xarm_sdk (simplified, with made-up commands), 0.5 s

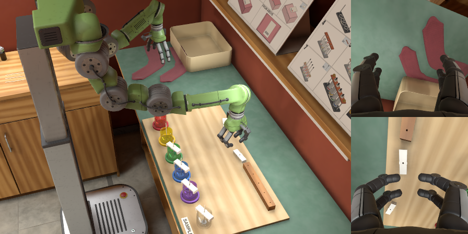R 597 -306 87, -1 0 -100, -97 -23 1, 33, tips 19 -24 131, 18 25 131, -18 24 131, -18 -24 131. L 452 346 167, 0 0 -100, -26 97 0, 126, tips 18 74 147, 18 -74 146, -18 -74 147, -18 74 147. Base. Camera 8 -1431 1301, 22 73 -65, 95 -30 -2
right.set_servo_cartesian([597.5, -305.7, 86.6, 179.5, 0.1, -76.8])
right.set_gripper_position(223)
right.move_thumb(18.8, -24.4, 130.5)
right.move_index(18.4, 24.7, 131.0)
right.move_middle(-18.4, 24.3, 130.8)
right.move_ring(-18.4, -24.4, 130.9)
left.set_servo_cartesian([451.9, 346.0, 166.9, 180.0, 0.3, -165.0])
left.set_gripper_position(850)
left.move_thumb(18.1, 73.9, 146.6)
left.move_index(18.4, -74.3, 146.4)
left.move_middle(-18.4, -74.3, 146.6)
left.move_ring(-18.4, 74.2, 146.8)
base.move(0.0, 0.0, 0.0)

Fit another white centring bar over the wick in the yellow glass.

right.set_servo_cartesian([621.8, -332.2, 48.8, 180.2, -0.2, -80.5])
right.set_gripper_position(222)
right.move_thumb(18.8, -24.8, 131.3)
right.move_index(18.4, 24.5, 131.1)
right.move_middle(-18.4, 24.2, 131.0)
right.move_ring(-18.4, -24.2, 131.0)
left.set_servo_cartesian([451.8, 345.6, 167.0, 180.0, 0.2, -165.0])
left.move_thumb(18.1, 74.0, 146.6)
left.move_index(18.4, -74.2, 146.4)
left.move_middle(-18.4, -73.8, 146.6)
base.move(0.0, -0.2, 0.0)
